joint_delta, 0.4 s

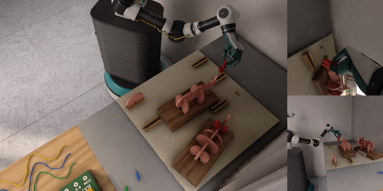R joints 72 -10 72 -50 -94 -13, 665 -292 148, -15 -63 -76, 97 -26 2, 12, tips 20 34 125, 19 55 125, 4 67 125, -10 40 65, -21 39 60. Torso joints 166. Base. Camera 617 -1078 1008, -24 46 -85, 91 41 -3

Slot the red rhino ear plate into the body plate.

R495548665664473286488t501504499i500497499m500500500r500500500l501499500 B500500500
